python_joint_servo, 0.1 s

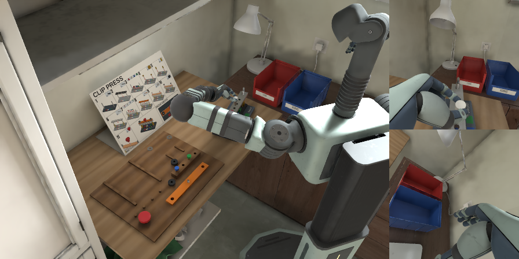R joints 171 67 44 117 79 -12 -45, 428 -349 318, 0 0 -100, 100 0 0, 81, tips 13 -10 103, 18 89 104, 3 90 105, -11 90 102. L joints 115 57 41 102 -3 -25 -30, 512 148 156, -24 -76 -60, -95 32 -2, 6, tips 13 -26 104, 13 -52 105, 6 -38 52, -8 -36 47. Torso joints 754. Base. Camera -575 667 1091, 69 -21 -69, -30 -95 0
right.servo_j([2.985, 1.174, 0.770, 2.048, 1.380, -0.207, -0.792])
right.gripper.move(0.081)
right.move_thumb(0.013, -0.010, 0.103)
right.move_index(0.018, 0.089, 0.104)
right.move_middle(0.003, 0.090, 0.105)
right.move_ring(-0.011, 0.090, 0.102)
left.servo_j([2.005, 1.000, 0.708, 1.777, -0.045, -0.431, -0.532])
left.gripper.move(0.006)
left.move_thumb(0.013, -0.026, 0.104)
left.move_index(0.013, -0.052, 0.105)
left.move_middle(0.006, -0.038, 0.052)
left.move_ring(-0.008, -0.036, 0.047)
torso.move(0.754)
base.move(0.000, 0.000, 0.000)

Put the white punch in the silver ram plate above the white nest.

left.servo_j([1.989, 0.997, 0.705, 1.769, -0.059, -0.430, -0.539])
left.gripper.move(0.000)
left.move_thumb(0.014, -0.038, 0.101)
left.move_index(0.015, -0.040, 0.101)
left.move_middle(0.006, -0.037, 0.053)
left.move_ring(-0.008, -0.035, 0.047)
